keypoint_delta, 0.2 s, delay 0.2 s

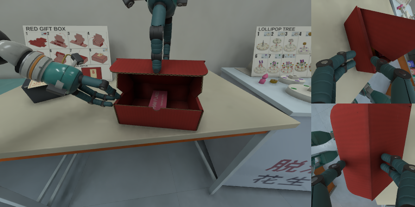R 9 60 252, -3 99 -17, 15 17 97, 75, tips 0 -47 145, 12 46 147, -12 46 147. L -134 168 269, 72 64 27, 69 -61 -40, 31, tips 0 25 146, 12 -23 147, -12 -23 147. Base. Head 0 35. Camera 242, 0 57 82, 100 0 0

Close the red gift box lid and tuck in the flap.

R497512481506519544506487538t500501500i500500500m500498500 L500504500497503503503497499t500499500i500500500m500499500 B500500500
